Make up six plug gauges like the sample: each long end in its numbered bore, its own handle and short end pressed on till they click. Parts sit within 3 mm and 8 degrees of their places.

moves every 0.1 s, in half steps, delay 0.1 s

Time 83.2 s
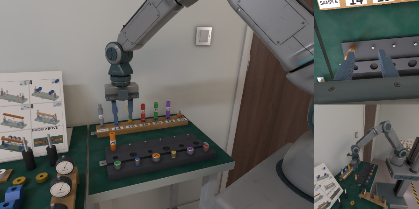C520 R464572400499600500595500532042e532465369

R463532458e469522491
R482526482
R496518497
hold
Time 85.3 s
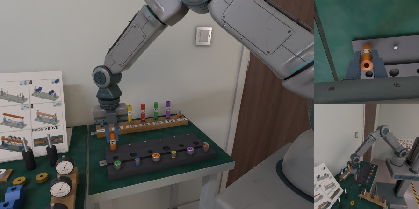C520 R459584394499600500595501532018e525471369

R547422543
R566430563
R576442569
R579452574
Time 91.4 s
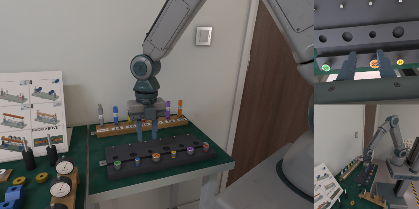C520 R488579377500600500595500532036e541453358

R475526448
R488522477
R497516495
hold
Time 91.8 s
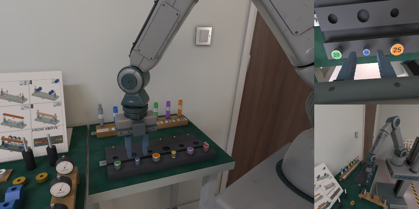C520 R484584368500600500595500532036e536456356

hold
hold
hold
R500516500
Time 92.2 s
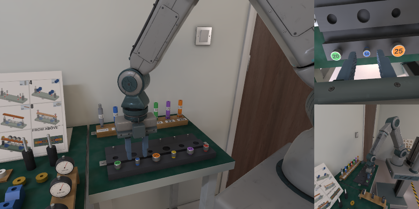C520 R484585368500600500595500532036e535456356

R502530499
R502532499
R500520500
hold
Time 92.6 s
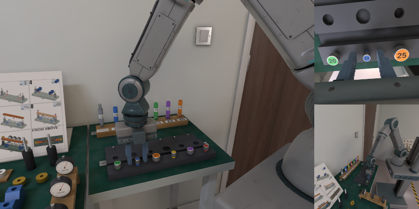C520 R484590368500600500595500533036e532459357

hold
hold
R500500500500500500464
hold
hold
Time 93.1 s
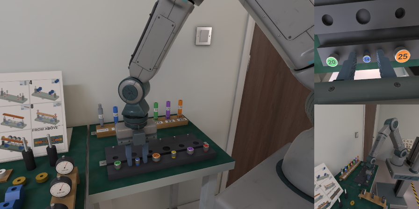C520 R484590368500600500595500533014e532459357

hold
R501486502
R501460502
R492442520
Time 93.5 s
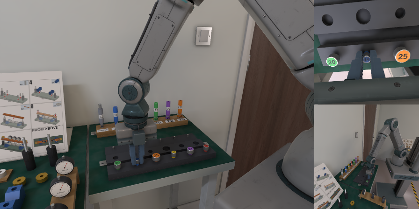C520 R484589368500600500595500533013e534457356

R476442553
R461454581
R456460593
R456462594
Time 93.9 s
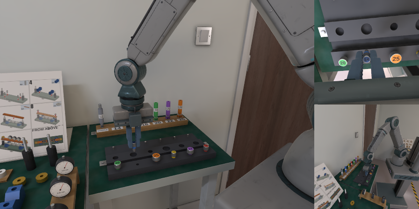C520 R479578380500600500595500533013e537457361

R457464596
R457466596
R457468596
R456468597501500502500
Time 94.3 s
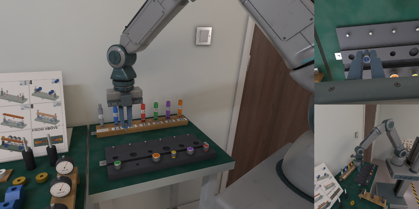C520 R470570399500600500595500533013e535462369

R456468597
R456470597
R455472595
R458478589
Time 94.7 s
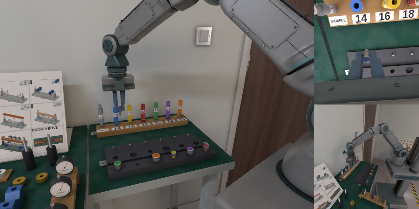C520 R461564418500600500594500533013e530473378

R463486577
R477498555
R487510527
R497512508
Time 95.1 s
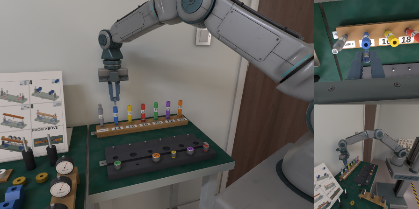C520 R455562432500600500594500533013e525483383

R500506500
hold
hold
hold
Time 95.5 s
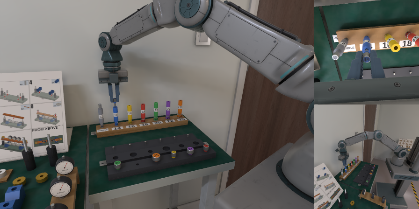C520 R455563432499600500594501533013e525484383

R501502497
R501506497
R502512499
R500518500
R500520500
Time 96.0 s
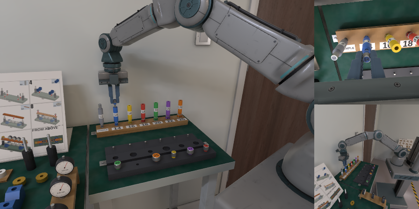C520 R455566432499600500594501533013e525484383

R502522499
R502526499
R502526499
R500518500
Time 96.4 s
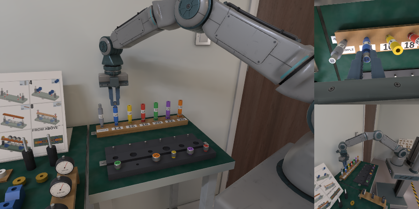C520 R455568432499600501595501533013e525485384

R500504500
hold
hold
R500502500498500501522
hold
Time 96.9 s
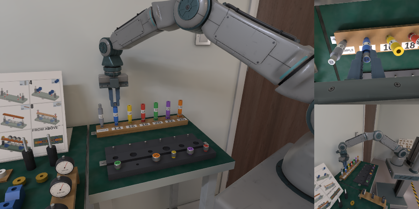C520 R455568432499600500595501533013e525485384

hold
hold
hold
hold
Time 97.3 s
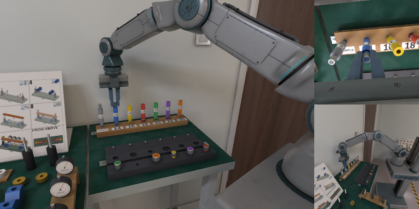C520 R455568432499600500595501533021e525485384

hold
hold
R500494500
R500476500
R506458495500500500504
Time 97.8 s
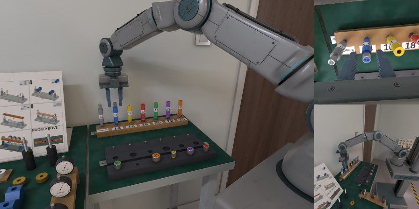C520 R455568432499600499595501533035e525485384

R531464473e531446486
R558484447e548420475
R574502430e554414465
R577512427e550424461
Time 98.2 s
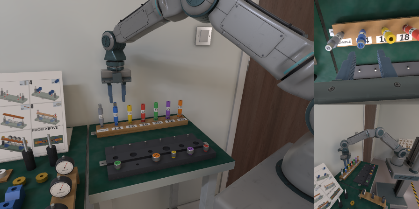C520 R462562425499600500595501533039e533471379

R577522427e546436463
R578524428e543444465
R578526428e541450466
R576526429501500497500e536456466
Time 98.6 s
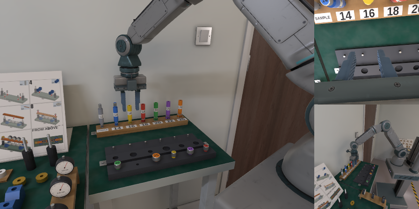C520 R478567411499600500595501533039e542459372

R576528429
R575528428
R576530429
R576530429
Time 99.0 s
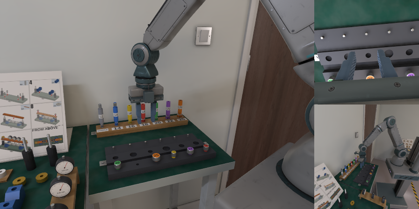C520 R493573396499600500595500532039e549452365

R575532432
R572534434
R563534443
R549532455
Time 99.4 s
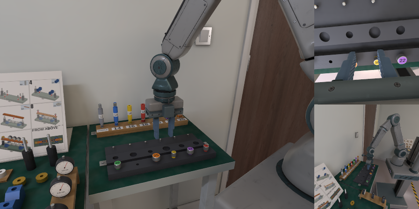C520 R508580383499600500595500532039e552448360

R529528474
R511522490
R502512499
hold
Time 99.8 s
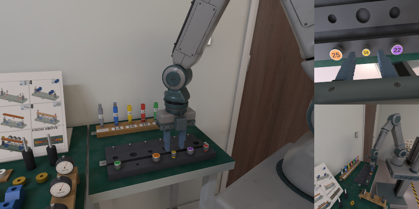C520 R513585378500600500595500532039e550449360

hold
R498516501
R497530499
R499532498
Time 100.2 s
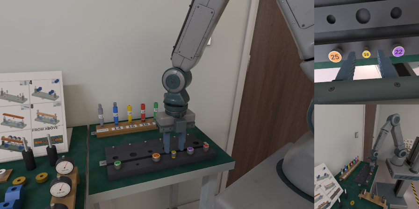C520 R513588378500600500595500533039e548451361

R500520500
hold
R500504500
R500500500
